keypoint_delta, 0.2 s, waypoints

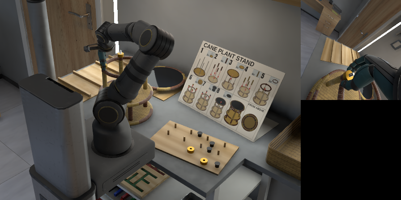R -188 761 1468, 1 100 0, -19 0 98, 29, tips 13 17 105, 18 58 105, 4 59 105. Base. Camera 1005, 0 53 84, 100 -1 0

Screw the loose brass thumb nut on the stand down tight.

R501501501497501517504501482t500505500i500495500m500496500
